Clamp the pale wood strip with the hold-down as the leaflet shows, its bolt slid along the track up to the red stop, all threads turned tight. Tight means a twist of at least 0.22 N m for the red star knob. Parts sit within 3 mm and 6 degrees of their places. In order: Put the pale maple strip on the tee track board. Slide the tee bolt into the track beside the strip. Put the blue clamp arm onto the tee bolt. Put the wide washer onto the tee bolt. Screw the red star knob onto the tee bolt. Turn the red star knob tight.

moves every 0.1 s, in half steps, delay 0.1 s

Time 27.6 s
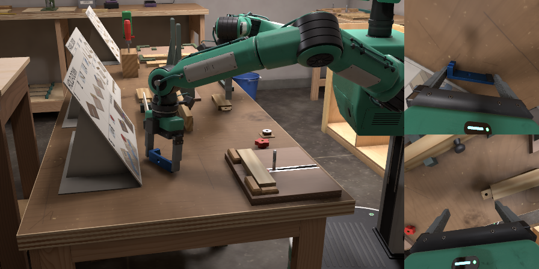C521 R520603619500600500502500600110e544560708 L472621517492599493564499423110e562538498

hold
hold
hold
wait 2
L506488500499492502500
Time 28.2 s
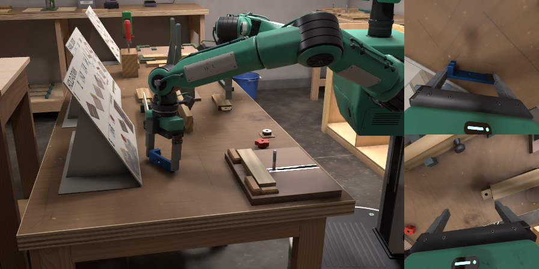C521 R520603619500600500502500600110e544560708 L472621517493599493564499423104e562538498

L513478497499480502500
L527478491500456500500
L541486486501430498500e516494486
L543492484500414500500
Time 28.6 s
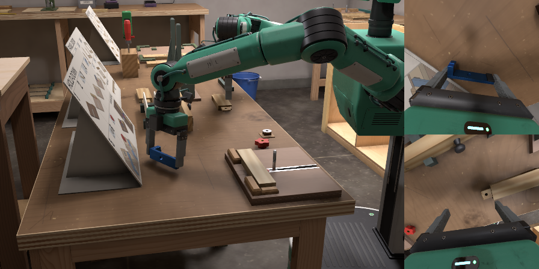C521 R520603619500600500502500600110e544560708 L475618516493599492576500435104e564535497

L541498486500408500500e512502485
L536498489501408498500e507504489
L532502490501410498500
L527504493500422500500
